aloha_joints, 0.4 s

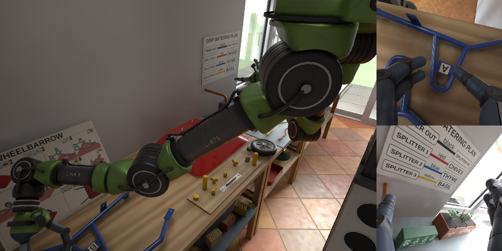R joints 46 11 110 49 -72 15, 598 -586 342, 88 -48 1, -39 -69 61, 126, tips 0 -75 146, 12 74 147, -12 74 147. L joints 33 43 45 -49 -98 -130, 465 602 113, -58 -12 -81, -16 99 -4, 37, tips 0 28 146, 12 -27 146, -12 -27 146. Torso joints 638. Base. Camera -51 672 730, 57 -66 -48, -75 -66 1
[0.575, 0.747, 0.779, -0.855, -1.704, -2.273, 0.30, 0.000, 0.028, 0.146, 0.012, -0.027, 0.146, -0.012, -0.027, 0.146, 0.808, 0.196, 1.914, 0.852, -1.259, 0.255, 1.00, 0.000, -0.075, 0.146, 0.012, 0.074, 0.147, -0.012, 0.074, 0.147, 0.638, 0.000, 0.000, 0.000]

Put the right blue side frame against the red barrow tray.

[0.568, 0.727, 0.643, -0.876, -1.670, -2.235, 0.30, 0.000, 0.028, 0.146, 0.012, -0.027, 0.147, -0.012, -0.027, 0.147, 0.809, 0.195, 1.914, 0.853, -1.259, 0.254, 1.00, 0.000, -0.075, 0.146, 0.012, 0.074, 0.147, -0.012, 0.074, 0.147, 0.638, 0.000, 0.000, 0.000]
